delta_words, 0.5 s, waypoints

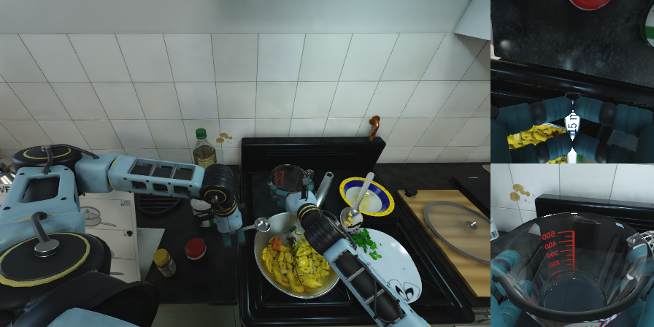R 140 487 443, -18 30 94, 98 -4 20, 107, tips 18 -60 130, 19 64 130, -19 54 132, -19 -52 132. L -32 536 304, 13 99 4, -22 -1 98, 0, tips 19 8 107, 19 -7 107, -19 -7 107, -19 8 107. Base. Head 33 41. Camera 661, 0 66 75, 100 0 0

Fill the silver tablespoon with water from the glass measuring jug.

R right 53 up 45 near 59 tipaway 8 tipright 17 close 14t500531502i500452501m500458498r500538498 L right 18 down 6 away 3 tipaway 0t500499499i500501499m500501499r500500499 B500500500 E500500
